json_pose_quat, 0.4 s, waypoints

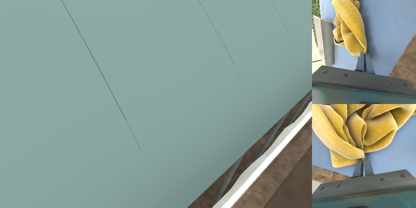R 619 -186 16, 0 0 -100, 77 63 0, 7. L 442 -38 26, 72 2 -70, -70 -1 -72, 3. Base. Camera 1508 -115 1065, -58 48 -66, 62 78 2
{"right": {"position": [0.619, -0.186, 0.016], "rotation": [0.002, 0.428, 0.904, 0.001], "gripper": 0.007}, "left": {"position": [0.442, -0.038, 0.026], "rotation": [0.280, -0.658, 0.644, -0.270], "gripper": 0.003}, "base": [0.000, 0.000, 0.000]}

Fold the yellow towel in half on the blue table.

{"right": {"position": [0.617, -0.186, 0.033], "rotation": [0.006, 0.428, 0.904, 0.012], "gripper": 0.005}, "left": {"position": [0.442, -0.037, 0.045], "rotation": [0.279, -0.659, 0.644, -0.270], "gripper": 0.000}}
